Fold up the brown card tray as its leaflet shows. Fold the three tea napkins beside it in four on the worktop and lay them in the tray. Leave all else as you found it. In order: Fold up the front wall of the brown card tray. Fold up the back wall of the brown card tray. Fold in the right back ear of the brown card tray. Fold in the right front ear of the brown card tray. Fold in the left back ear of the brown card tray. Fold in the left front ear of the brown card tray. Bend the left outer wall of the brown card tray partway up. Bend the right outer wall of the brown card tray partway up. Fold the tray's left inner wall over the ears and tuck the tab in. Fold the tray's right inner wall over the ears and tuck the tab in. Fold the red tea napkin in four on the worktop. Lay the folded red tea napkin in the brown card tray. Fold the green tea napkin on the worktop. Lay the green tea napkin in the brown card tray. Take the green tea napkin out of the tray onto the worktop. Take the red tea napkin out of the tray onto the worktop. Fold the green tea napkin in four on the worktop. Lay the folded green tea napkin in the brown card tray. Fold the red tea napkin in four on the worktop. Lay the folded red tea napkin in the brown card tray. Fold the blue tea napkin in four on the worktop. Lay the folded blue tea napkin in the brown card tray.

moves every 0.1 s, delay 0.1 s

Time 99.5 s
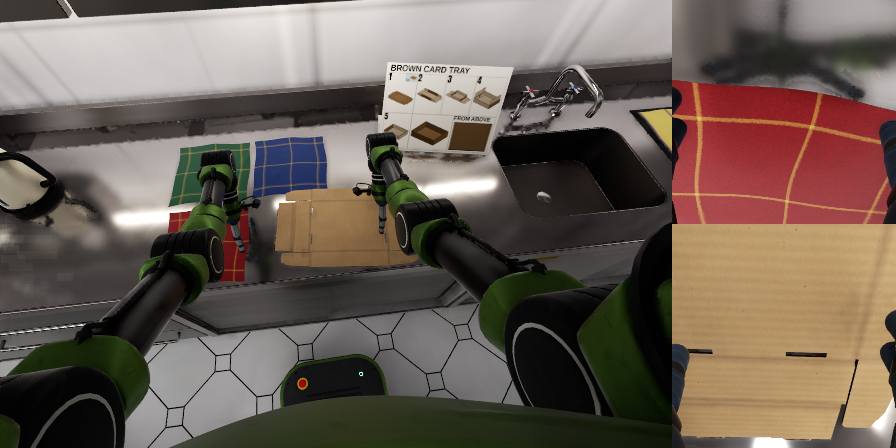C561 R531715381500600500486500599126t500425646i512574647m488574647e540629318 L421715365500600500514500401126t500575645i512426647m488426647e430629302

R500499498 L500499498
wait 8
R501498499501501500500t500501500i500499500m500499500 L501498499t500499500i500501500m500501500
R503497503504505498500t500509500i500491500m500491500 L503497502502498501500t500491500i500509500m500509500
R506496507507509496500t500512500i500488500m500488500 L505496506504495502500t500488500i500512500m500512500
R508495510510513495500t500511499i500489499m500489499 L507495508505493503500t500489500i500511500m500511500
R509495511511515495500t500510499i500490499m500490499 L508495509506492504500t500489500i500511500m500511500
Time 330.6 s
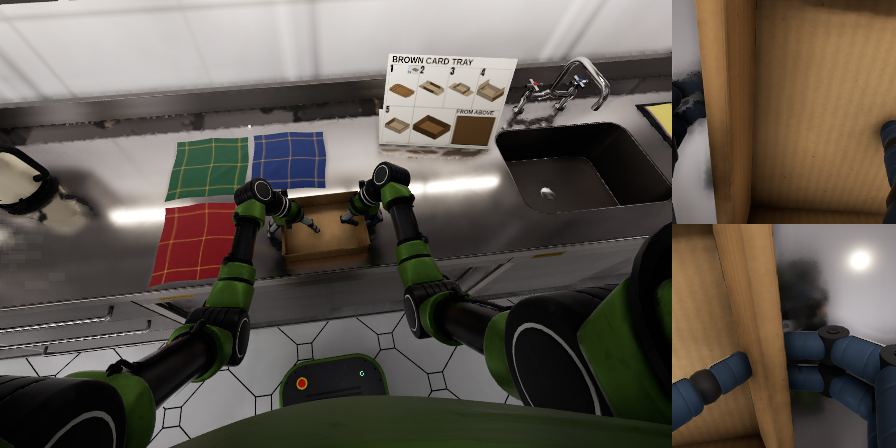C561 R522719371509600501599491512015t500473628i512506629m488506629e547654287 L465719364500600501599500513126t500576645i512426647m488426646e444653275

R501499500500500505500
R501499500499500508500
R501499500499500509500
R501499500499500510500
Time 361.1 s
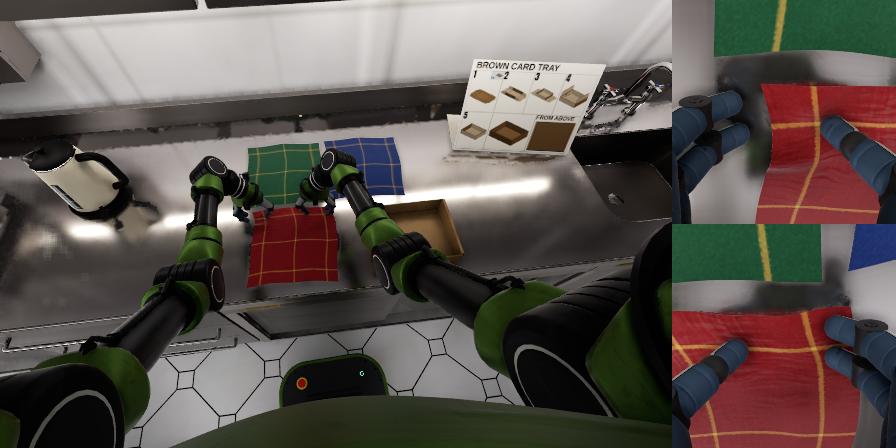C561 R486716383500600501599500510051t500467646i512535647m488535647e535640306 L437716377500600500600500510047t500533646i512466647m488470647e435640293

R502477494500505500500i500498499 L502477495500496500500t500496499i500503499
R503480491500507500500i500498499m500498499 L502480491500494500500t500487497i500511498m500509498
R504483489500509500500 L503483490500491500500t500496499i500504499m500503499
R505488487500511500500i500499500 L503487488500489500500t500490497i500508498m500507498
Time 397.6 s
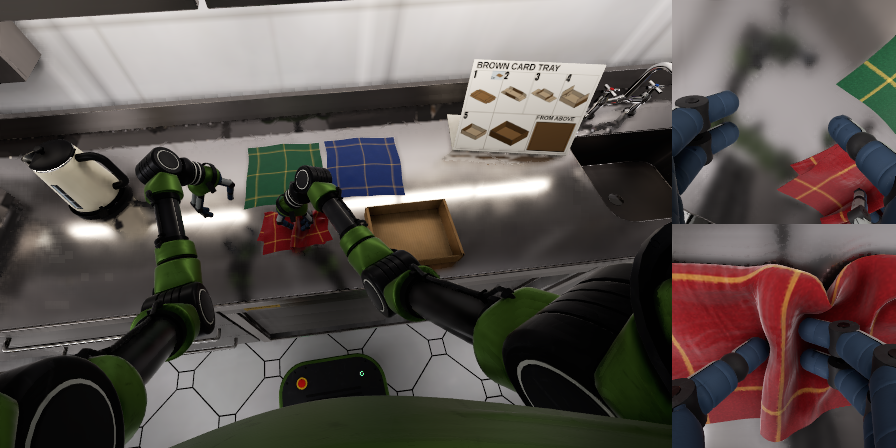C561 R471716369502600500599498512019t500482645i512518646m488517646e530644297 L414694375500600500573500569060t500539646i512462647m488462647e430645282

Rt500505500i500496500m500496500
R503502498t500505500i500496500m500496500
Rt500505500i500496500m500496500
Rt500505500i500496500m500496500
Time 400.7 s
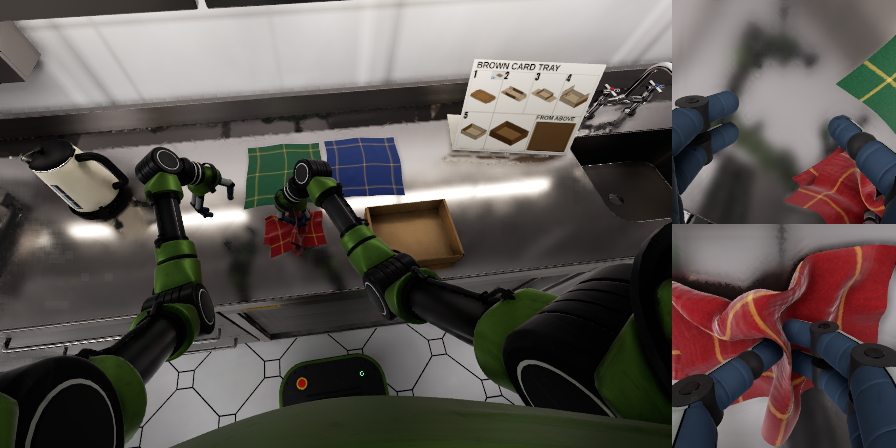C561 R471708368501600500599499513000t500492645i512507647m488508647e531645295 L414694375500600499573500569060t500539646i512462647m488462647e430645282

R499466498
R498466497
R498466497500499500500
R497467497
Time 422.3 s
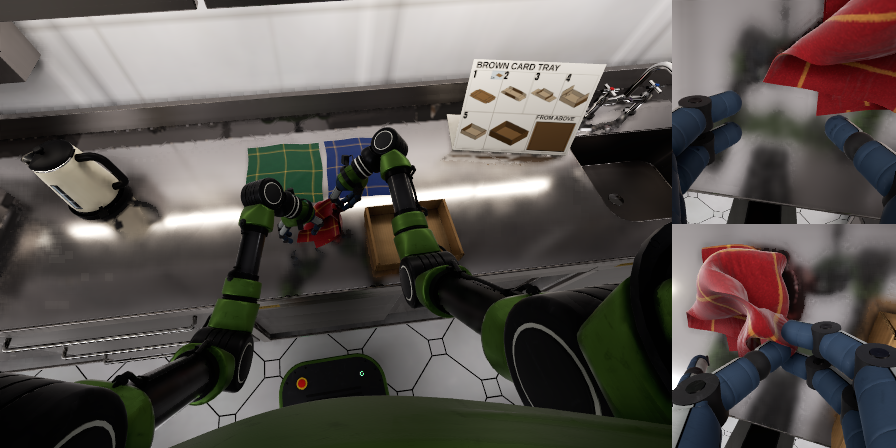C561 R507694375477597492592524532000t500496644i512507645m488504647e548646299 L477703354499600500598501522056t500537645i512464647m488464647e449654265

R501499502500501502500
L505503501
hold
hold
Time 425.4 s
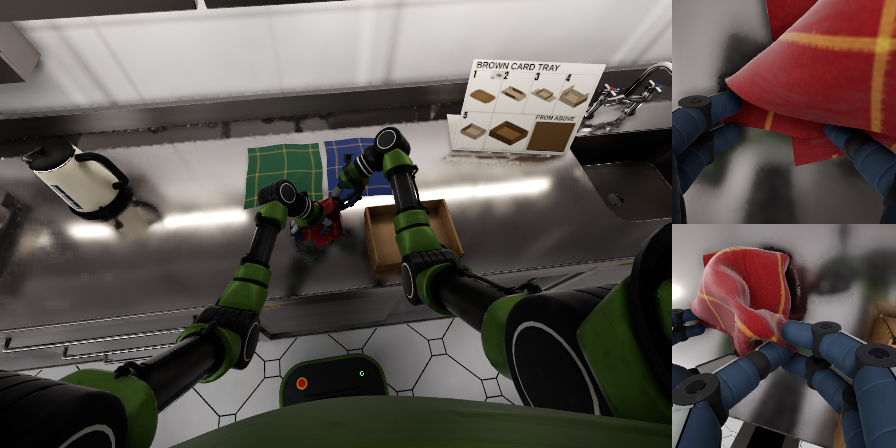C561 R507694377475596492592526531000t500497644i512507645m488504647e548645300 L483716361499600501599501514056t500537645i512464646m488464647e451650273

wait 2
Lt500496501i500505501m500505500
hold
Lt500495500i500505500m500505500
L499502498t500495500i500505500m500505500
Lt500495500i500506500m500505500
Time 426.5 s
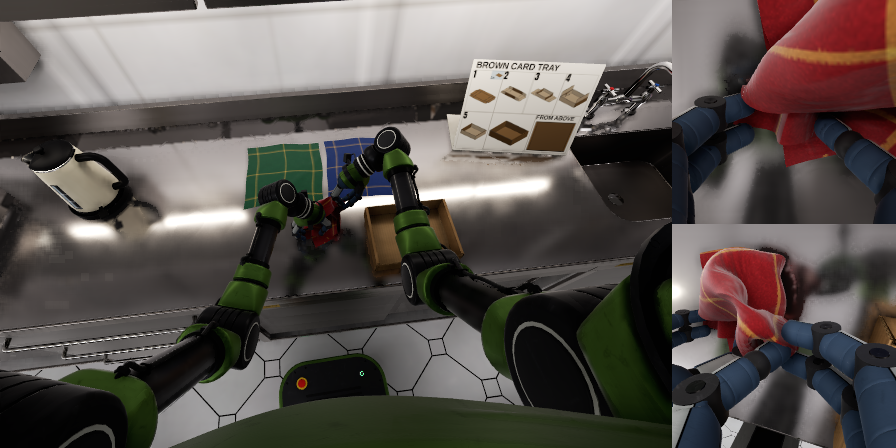C561 R502694377475596492592526530000t500497644i512507645m488504647e543645301 L478715362500600501599500514038t500529645i512474647m488473647e446650274

Lt500495500i500505500m500505500
Lt500495500i500505500m500505500
Lt500495500i500505500m500505500
Lt500495500i500505500m500505500
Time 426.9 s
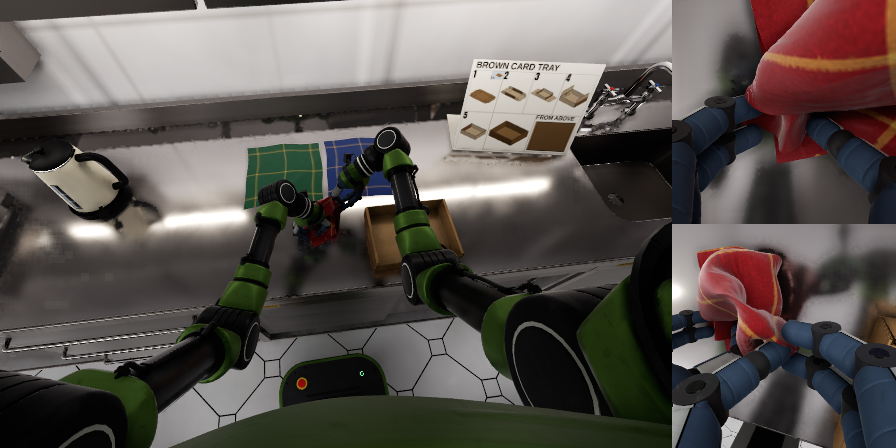C561 R502694377475596492592526530000t500497644i512507645m488504647e543645301 L478715362500600501599500514026t500523645i512480647m488479647e446650274

Lt500496500i500505500m500505500
Lt500496500i500506500m500505500
Lt500496500i500506500m500505500
Lt500496500i500506500m500505500
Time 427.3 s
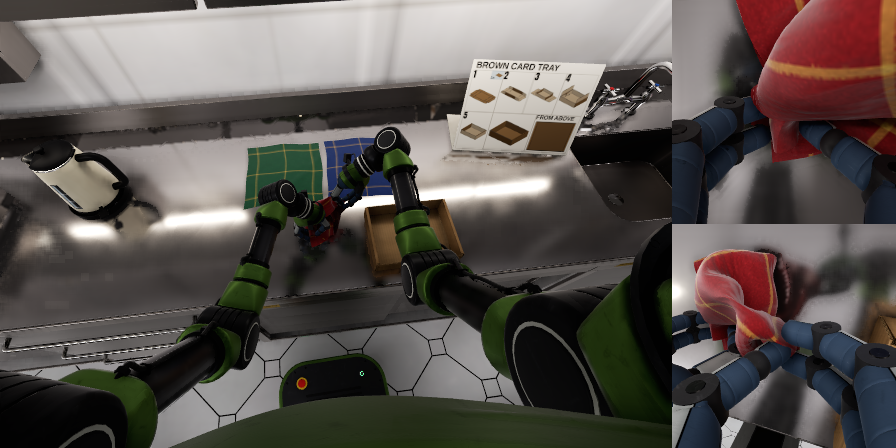C561 R507694377475596492592526531000t500497644i512507645m488504647e548645300 L483716361499600501599500514016t500519645i512485647m488485647e451650273

Lt500496500i500506500m500505500
Lt500496500i500506500m500505500
Lt500496500i500506500m500506500
Lt500495500i500506500m500506500
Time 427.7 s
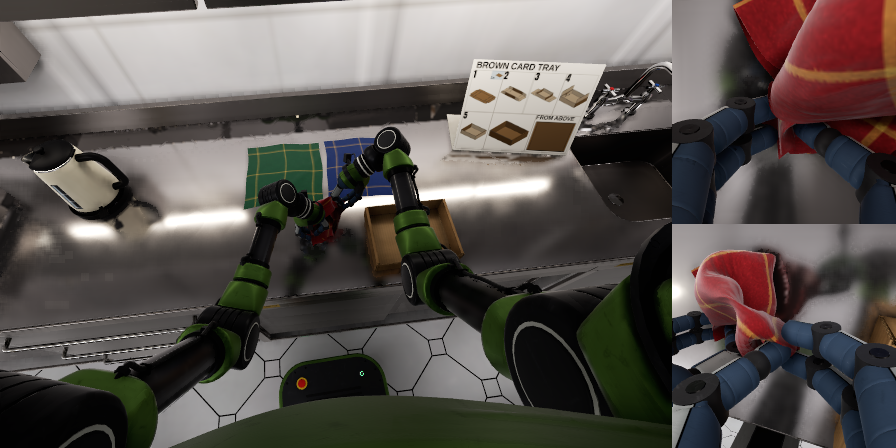C561 R507694377475596492592526531000t500497644i512507645m488504647e548645300 L483716361499600501599501514007t500515645i512491647m488490647e451650273

Lt500495500i500506500m500506500
Lt500495500i500506499m500506499
Lt500498499i500503499m500503499
Lt500486494i500512494m500511495
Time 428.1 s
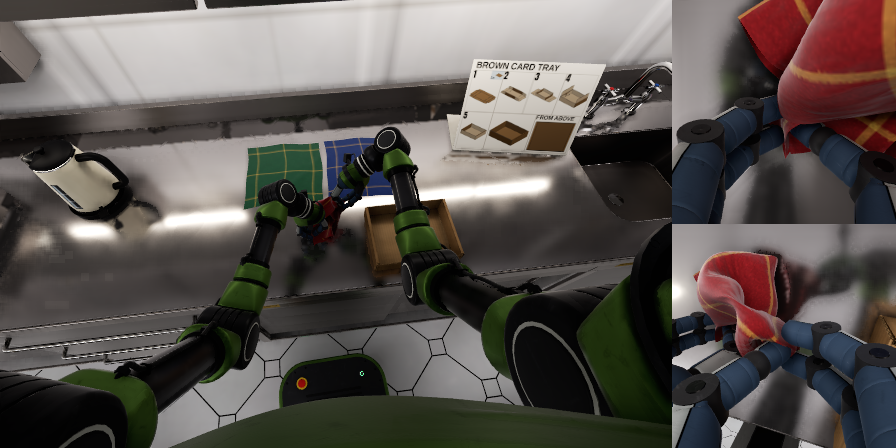C561 R507694377475596492592526531000t500497644i512507645m488504647e548645300 L483715361499600501599501514000t500512646i512495648m488494648e451651273

L500502498t500476487i500521489m500519490
Lt500469481i500526485m500525486
Lt500472482m500524486
hold
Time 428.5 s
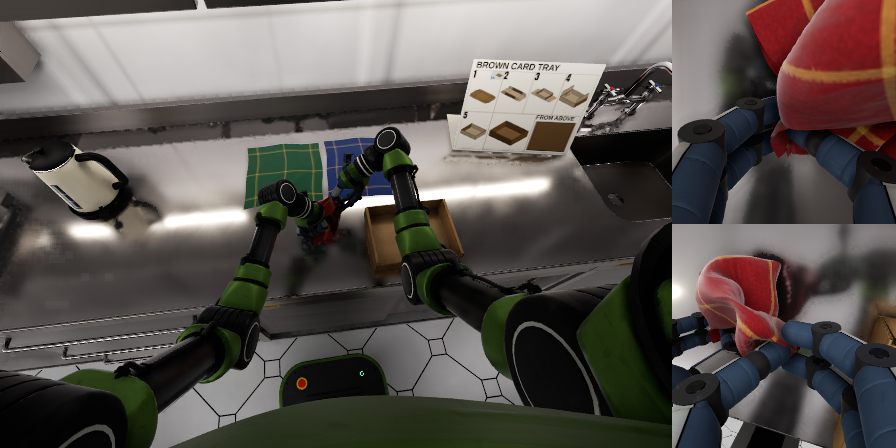C561 R507694377475596492592526531000t500497644i512507645m488504647e548645300 L483716361499600501599501514000t500508644i512496647m488497647e451651273

Lt500474484
L500502498
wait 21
R499498499 L496498498
R498496500501501499500 L493494497500500500500
R497494500 L489490497
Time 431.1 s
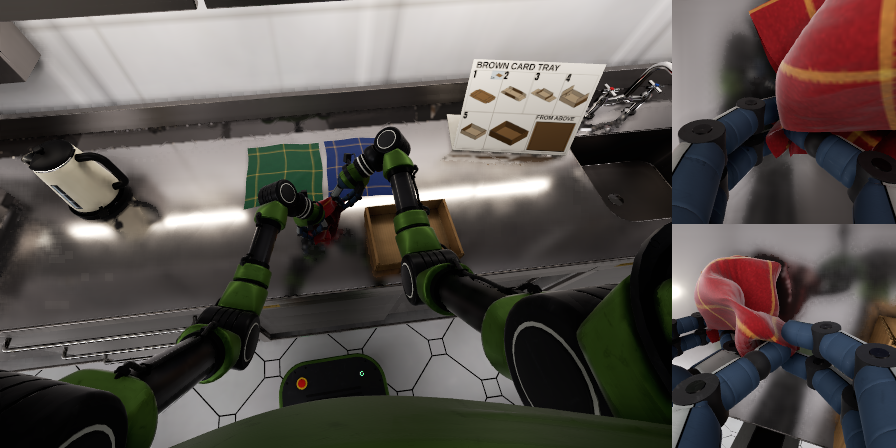C561 R507694377475596492592526531000t500497644i512507645m488504647e548645300 L482715361499600501599501514000t500508644i512496647m488497646e451651273

R497493500502501498500 L488487497501500500500
R497492500502500498500 L487484498
R496491500503500498500 L486483498502500500500
R496490501503500498500 L485482498
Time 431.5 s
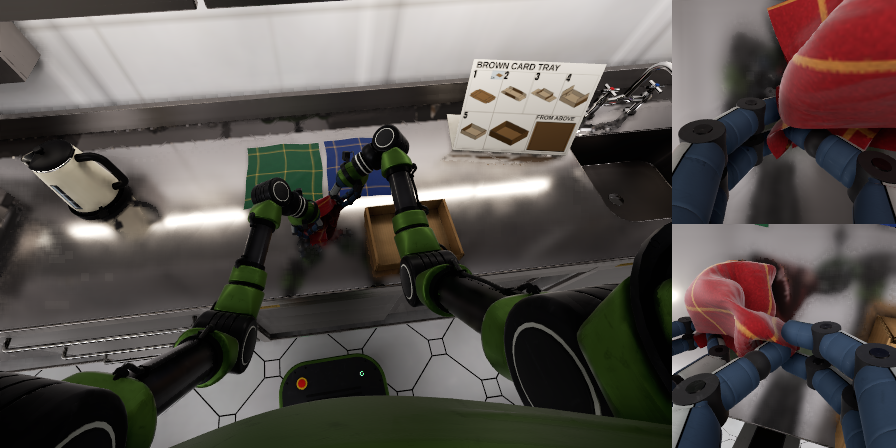C561 R506692377477597494592524530000t500497644i512507645m488504647e548646299 L479712360499600501599501514000t500508644i512497647m488497646e450651271

R495489502503501498500 L485481498502500500500
R495489502503501498500 L484480498503500500500
R494487502504501498500 L483478498503500500500
R494486503504501498500 L481476499503500500500
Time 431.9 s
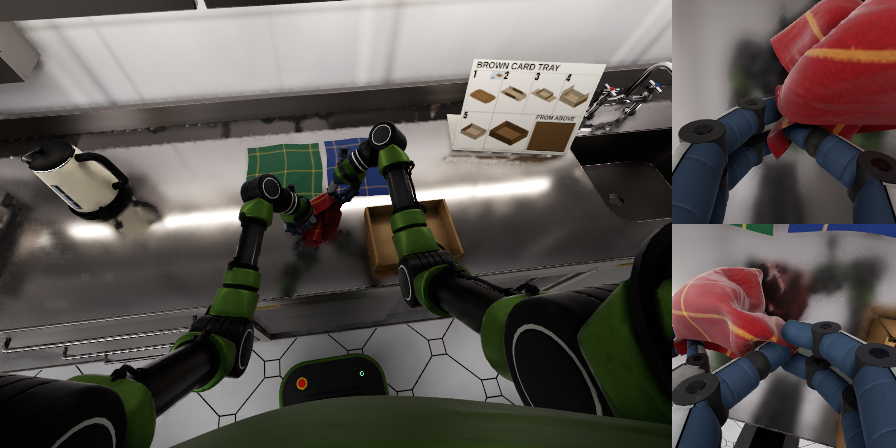C561 R505689378479598497593521530000t500497644i512507645m488504647e547646299 L474706360499600504599500514000t500508644i512497647m488497646e448652269

R493484503505501498500 L480474499503500501500
R492483504505501498500 L478472500504500501500
R490481505506501498500 L477470501505500501500
R489478507507501499500 L475467505505500501500
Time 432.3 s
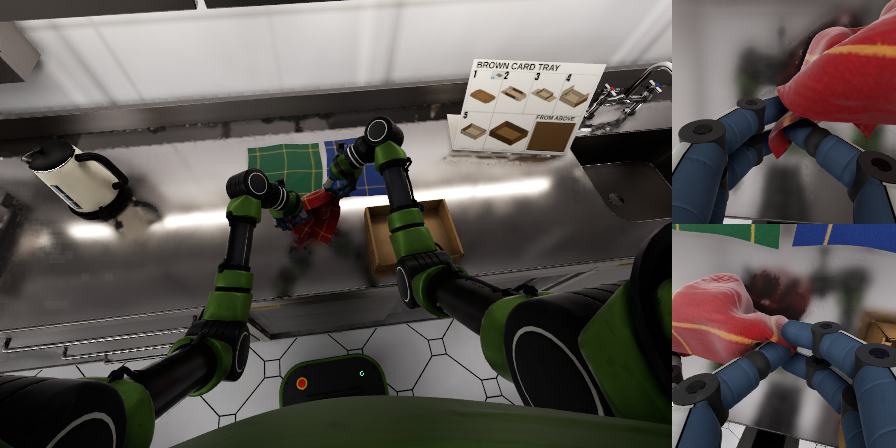C561 R503685379481598502594517530000t500497644i512507645m488504647e546646299 L468698360499600508599500514000t500508644i512497647m488497646e447653268

R487476508507501499500 L473465509506500501500
R486473510508501499500 L471463514507501501500
R484471511508501499500 L469462518508501501500
R484470512509501499500 L469461522508502501500
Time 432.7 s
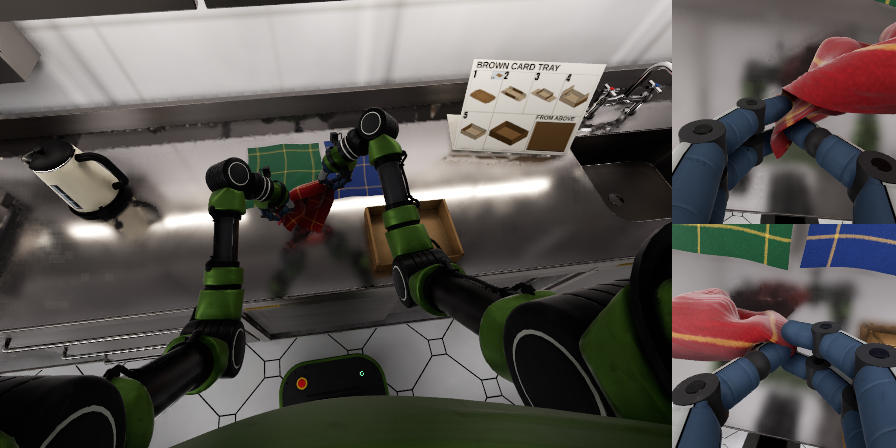C561 R499677383482598510594514531000t500497644i512507645m488504647e544645300 L459687364498599515599500514000t500508644i512497647m488497646e445652268

R484469513509501499500 L469460524508502501500
R484469513509501499500 L471460525508502502500
R485470513509501499500 L473462525508501502500
R486471513509500499500 L476464523507501502500
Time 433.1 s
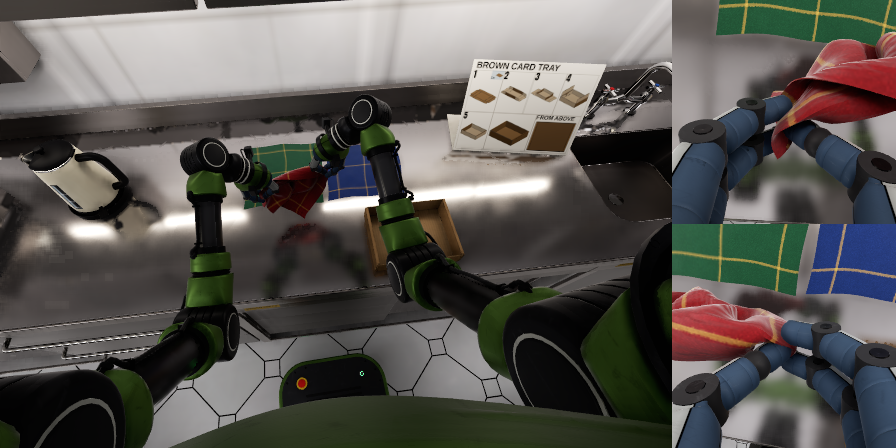C561 R494668387484597519595510531000t500497644i512507645m488504647e542643302 L450675372497597523599500512000t500508644i512497647m488497646e442650274

R487472513508500499500 L479465523507501501500
R489474513507500499500 L482467521506502501500
R490476513506500499500 L484469521506502501500
R491477513506500500500 L485471520506502501500
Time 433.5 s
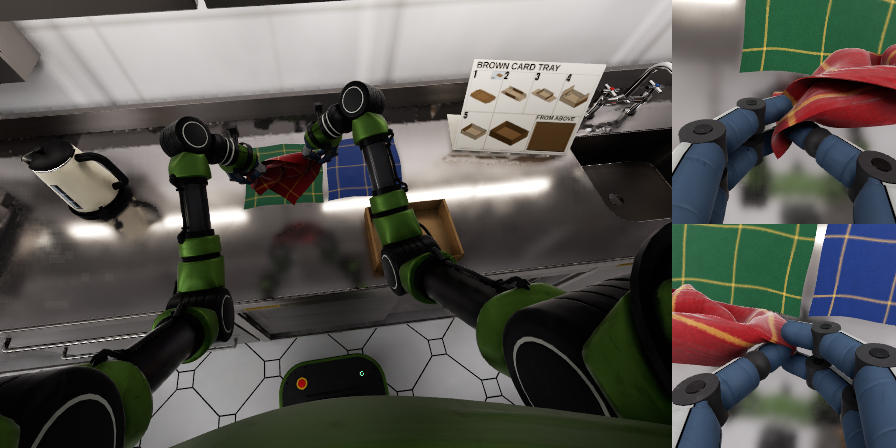C561 R490661391485595527595506531000t500497644i512507645m488504647e539641305 L444666378497596529599500511000t500508644i512497647m488497646e439647281

R492479513506501500500 L487472519505501500500
R493480512506501500500 L488474518505501500500
R493481511505500499500 L489475517505501500500
R494482511505500499500 L490478516504502500500
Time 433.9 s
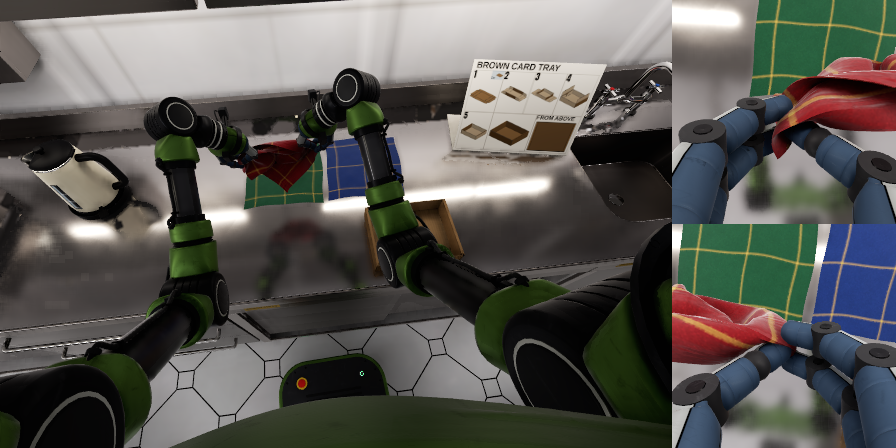C561 R487653396486593533595504531000t500497644i512507644m488504647e537639308 L439656386497594535600500509000t500508644i512497647m488497646e437643287

R494483511 L492479516504502500500
R495485510504500500500 L493481516
R495485510504500500500 L494481515503501501500
R496486509 L494482514503501501500
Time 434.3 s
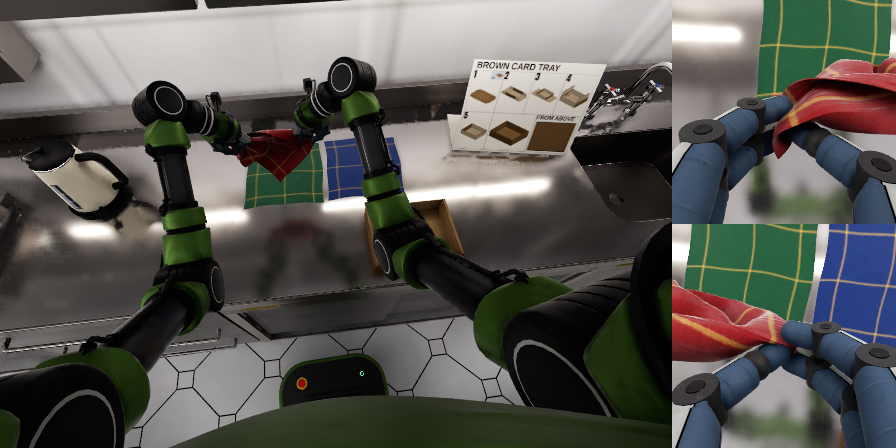C561 R485648400486592537595502531000t500497644i512507644m488504647e535636311 L436650391498592539600500507000t500508644i512497647m488497646e435640292

R497487508503500500500 L495483513503501501500
R498491505 L497488509503501500500
R499494503
Ri500481491
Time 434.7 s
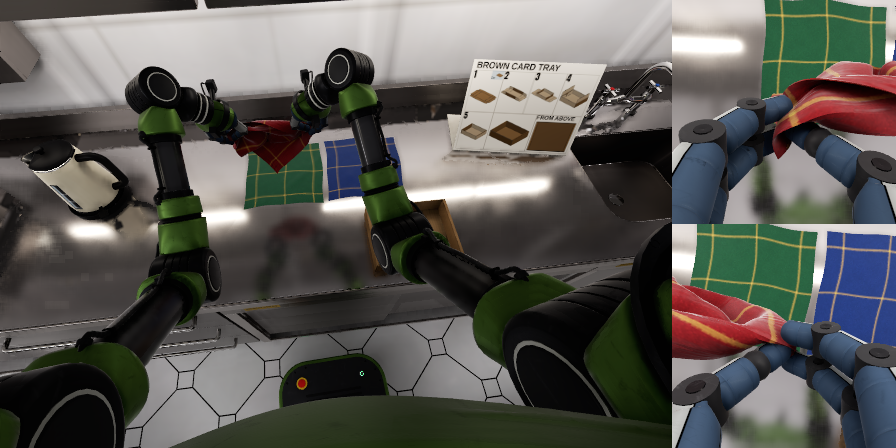C561 R484642399487591540595501531000t500497644i512507644m488504647e534631308 L435642392498591541600500505000t500508644i512497647m488497646e433633293

L500498499
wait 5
R502499498
hold
hold
hold
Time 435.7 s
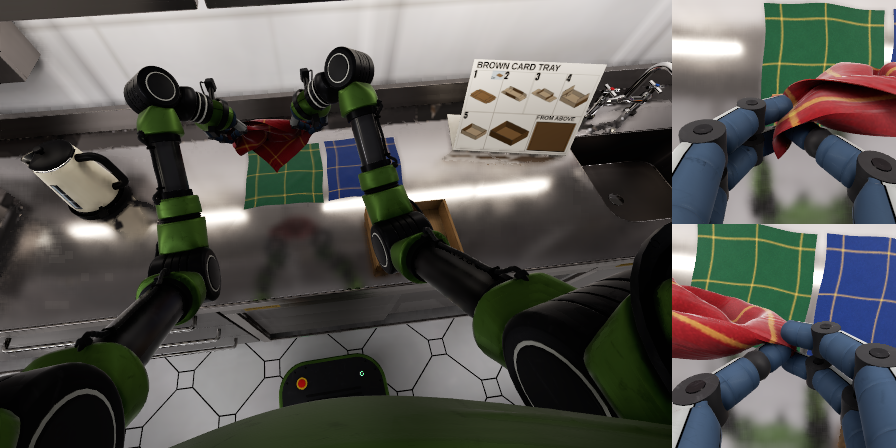C561 R484641399487591540595501531000t500497644i512507644m488504647e534630309 L435642392498591542600500505000t500508644i512497647m488497646e433633293

hold
R502502489 L503501490
R504505480500501499500 L505504480500499500500
R506508472 L507507472499498500500
R508508468 L507508468
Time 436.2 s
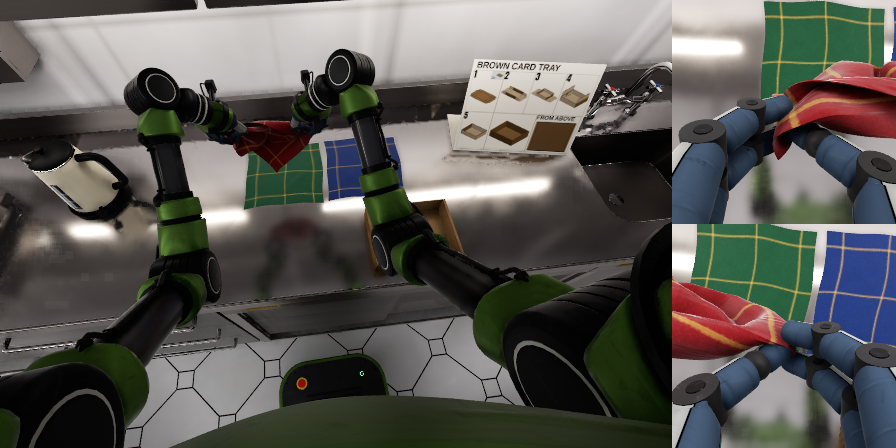C561 R485642398487591540595501530000t500497644i512507644m488504647e534632307 L435642391498591542600500505000t500508644i512497647m488497646e433634291

R508509467500501500500 L508508467499498500500
R508510467499501500500 L508508467
R508511467 L508509467499498500500
R508511467498501499500 L508510467
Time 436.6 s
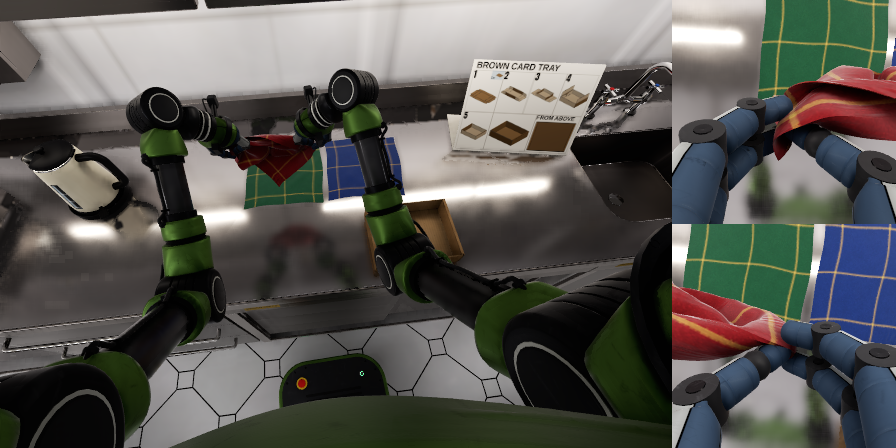C561 R487648391487591540595500530000t500497644i512507644m488504647e536641304 L437648384497591541600500508000t500508644i512497647m488497646e436643287

R508511465 L508511466498498500500
R508511465498502499500 L508512465
R508513464 L509512464497499500500
R509514463498501499500 L509513463
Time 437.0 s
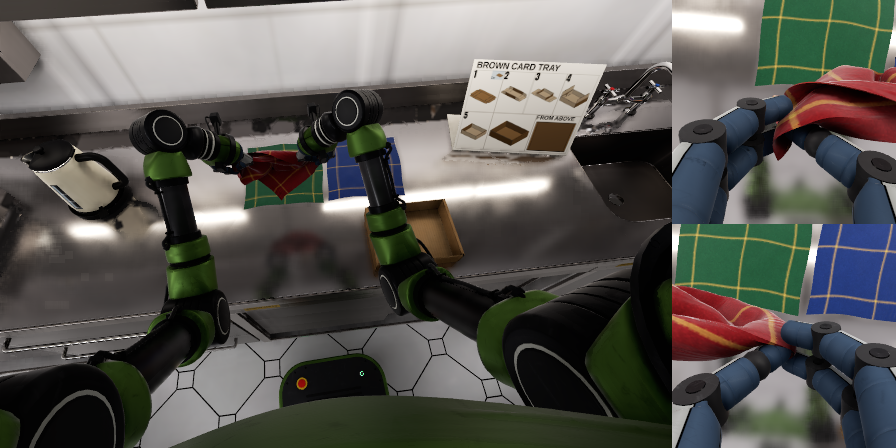C561 R489652381489592539596500529000t500497644i512507644m488504647e539646296 L439652374496592540599500510000t500508644i512497647m488497646e438648278

R509515463497500499500 L509514463497499500500
R509515462497500499500 L509515462497499499500
R509516461496500499500 L510516461496499499500
R510517459496500499500 L510517459496500499500
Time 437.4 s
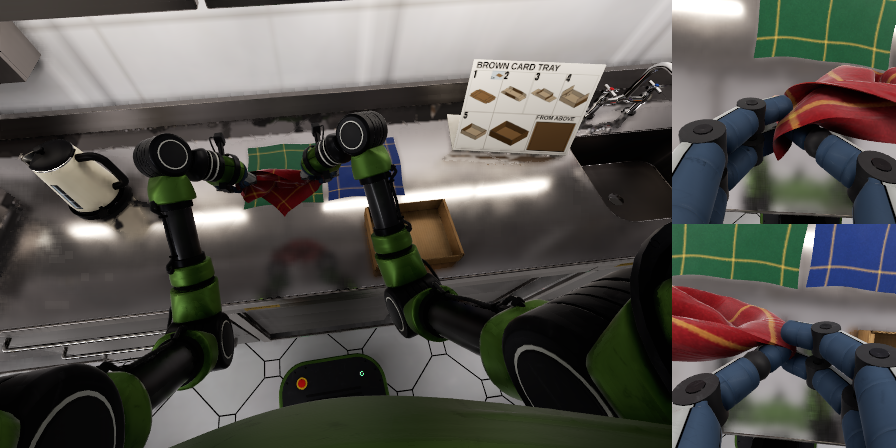C561 R491656370490593536596500528000t500497644i512507644m488504647e542651287 L442656363496593537599500511000t500508644i512497647m488497646e440652269

R511518457495500499500 L511518457495500500500
R511519455494500498500 L511518456494500500500
R511520456493500498500 L511519456493500499500
R510521458492500498500 L510520458492500499500
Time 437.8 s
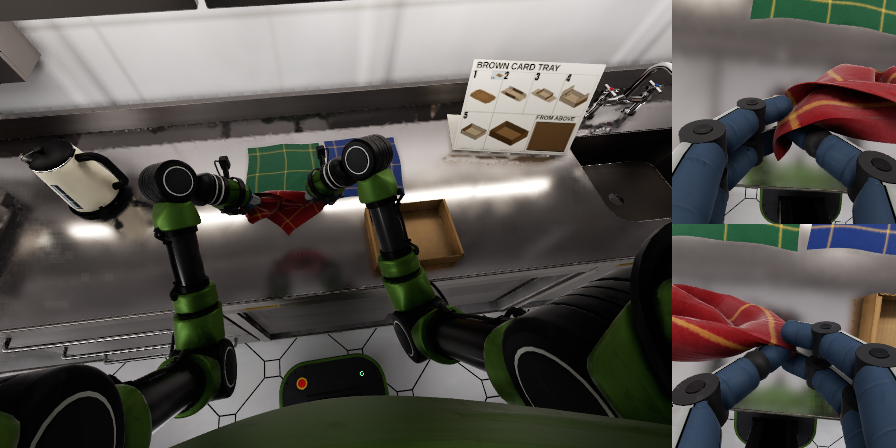C561 R494662357491594532596500528000t500496644i512507644m488504647e545654276 L445662350496594533599500511000t500508644i512497647m488497646e442655258

R509522464492500498500 L509522463492500499500
R508523470492500498500 L507523470492500499500
R506524480493500498500 L505525480492500499500
R503525489494500498500 L503526489493500499500
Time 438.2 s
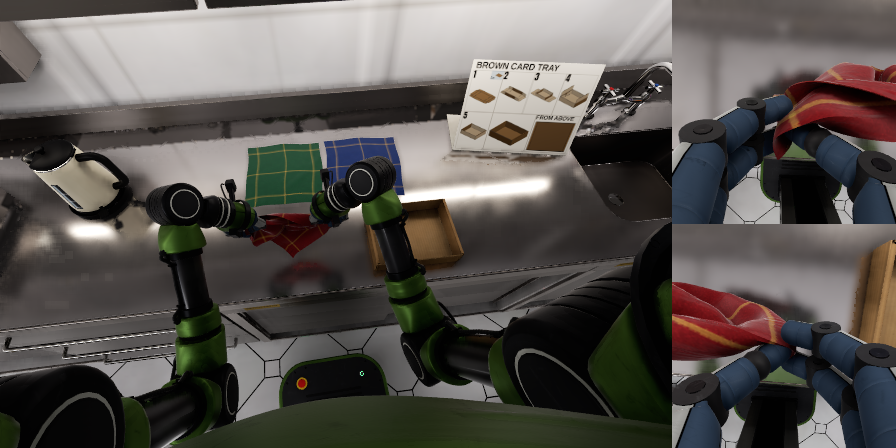C561 R497669346493597524596500528000t500496644i512507645m488504647e549656268 L448669339497597525599500511000t500508644i512497647m488497646e444657248

R501527499494500498500 L501527500493500499500
R499529507495500498500 L499528507494500499500
R498529513495500498500 L498529513495500500500
R498529517496500499500 L498529517496500500500
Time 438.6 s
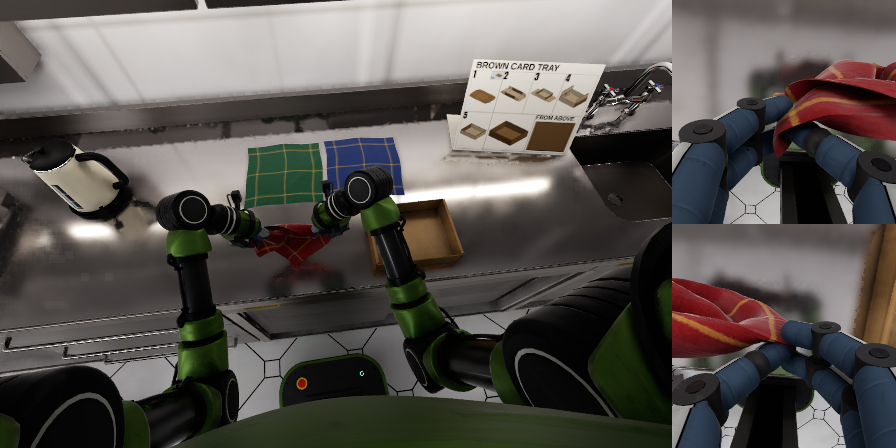C561 R498677344495598517596500528000t500496644i512507645m488504647e549657267 L448677337498598518599500511000t500508644i512497647m488497646e444657247

R498528520496500499500 L497529520496500500500
R497528522497500499500 L497528522496500499500
R496527525497500499500 L497527525497500499500
R496526528497500499500 L496526528497500499500
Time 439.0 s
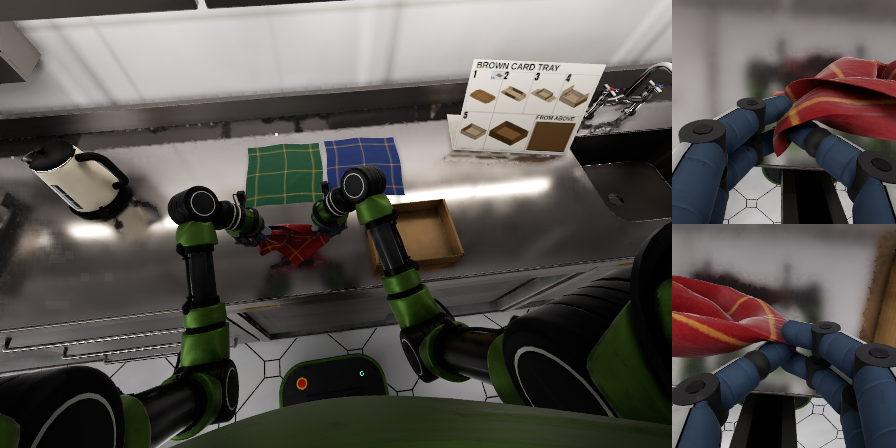C561 R497687350497599513596500528000t500496644i512507645m488504647e548656271 L448687342498599513599500511000t500508644i512497647m488497646e443656252

R495525531497500499500 L496525531497500500500
R495524533497500499500 L495524532
R495522533 L495522532498500500500
R496520531498501500500 L495520531498500500500
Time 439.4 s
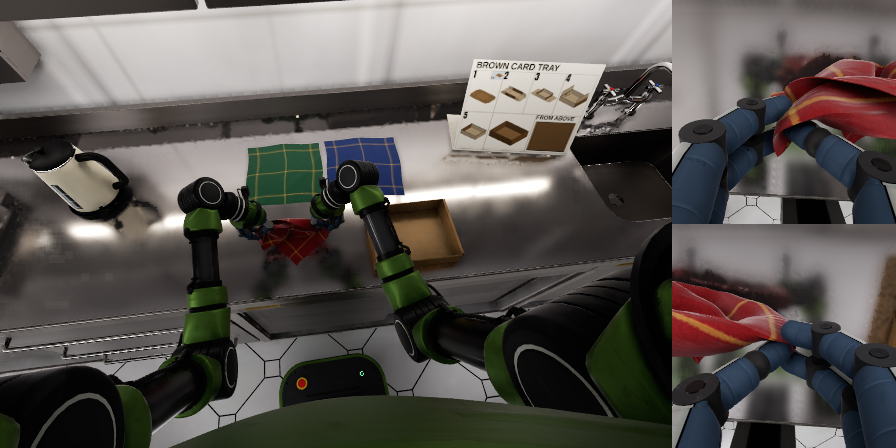C561 R496695359498600509596500529000t500496644i512507645m488504647e545654279 L446695352499600509599500511000t500508644i512497647m488497646e442655261

R497518528 L496518529
R497517526498500500500 L496516527498500500500
R497515524 L497515524
R497514523499500499500 L497514523499500500500
